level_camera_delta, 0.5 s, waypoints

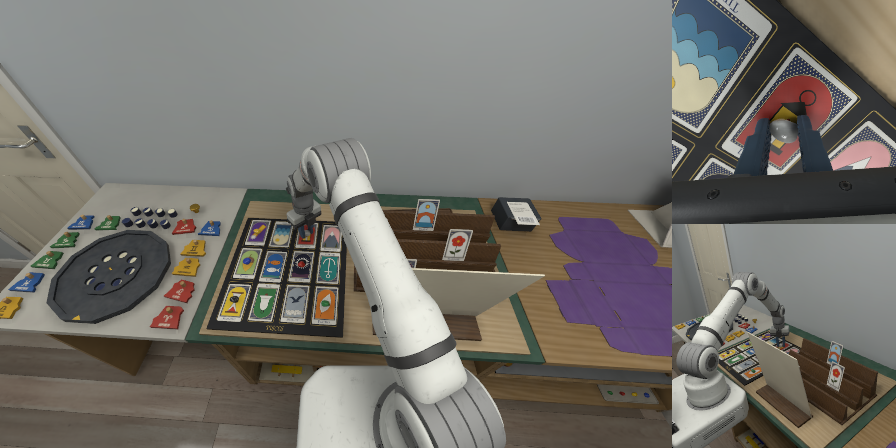R -107 768 650, 0 100 -1, 77 1 64, 24. Base. Head 0 48. Camera 803, 0 74 67, 100 0 0

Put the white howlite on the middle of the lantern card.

R500501500501500499516 B500500500 E501500
